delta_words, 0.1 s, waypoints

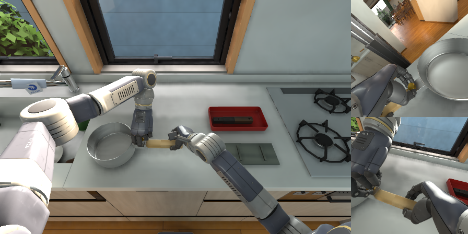R -13 609 365, -49 87 2, 3 -1 100, 23, tips 16 28 124, 24 66 125, 6 66 125, -10 43 56, -22 42 51. L -135 582 370, 0 100 -1, 11 1 99, 13, tips 19 -33 123, 25 -64 125, 4 -60 124, -10 -43 56, -22 -42 51. Base. Camera 671, 0 77 64, 100 0 0

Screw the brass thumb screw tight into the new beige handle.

R right 2 away 1 tipaway 0 close 14t500521493i500491497m499490497r500500500l500500500 L left 1 tipaway 0 close 12t491476490i497515496m501509496r500500500l500500500 B500500500
